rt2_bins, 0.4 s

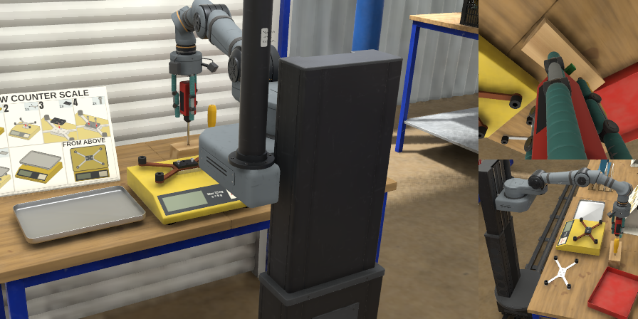R 728 -57 179, -1 -2 -100, 100 -1 -1, 49. Base. Camera -965 716 768, 80 -46 -37, -49 -87 3

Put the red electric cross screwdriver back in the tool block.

0 127 128 102 130 128 128 177 128 128 128
